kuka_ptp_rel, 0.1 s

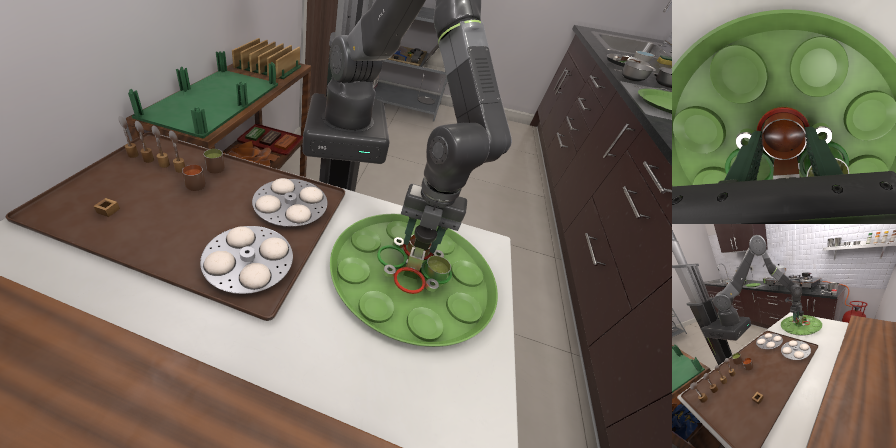R joints -25 50 82 0 48 42, 573 163 53, 0 0 -100, 30 95 0, 45. Torso joints 424. Base. Camera 1092 -43 552, -74 4 -67, -4 99 10

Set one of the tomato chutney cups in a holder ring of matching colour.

PTP_REL {A1 0.02, A2 0.05, A3 0.00, A4 -0.05, A5 0.02, A6 0.01}
GRIP(57.6)
